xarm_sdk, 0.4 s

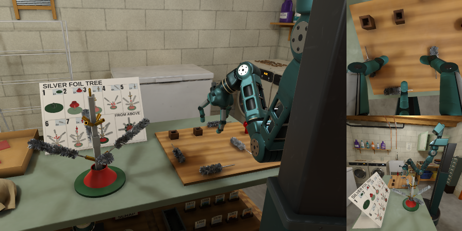R 454 167 137, 18 11 -98, -25 -96 -15, 80, tips 0 -49 152, 42 24 152, -42 24 152. Base. Camera -461 260 526, 93 8 -37, 8 -100 1
arm.set_servo_cartesian([454.5, 166.9, 136.6, -171.2, -8.5, -15.9])
arm.set_gripper_position(462)
arm.move_thumb(0.0, -48.9, 152.2)
arm.move_index(42.1, 24.3, 152.3)
arm.move_middle(-41.6, 24.0, 152.5)
base.move(0.0, 0.0, 0.0)

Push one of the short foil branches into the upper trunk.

arm.set_servo_cartesian([490.3, 86.4, 97.5, -184.2, 3.0, -33.2])
arm.set_gripper_position(464)
arm.move_thumb(0.0, -49.1, 152.2)
arm.move_index(41.6, 24.2, 152.2)
arm.move_middle(-41.9, 24.0, 152.4)
base.move(-0.1, 0.0, 0.0)
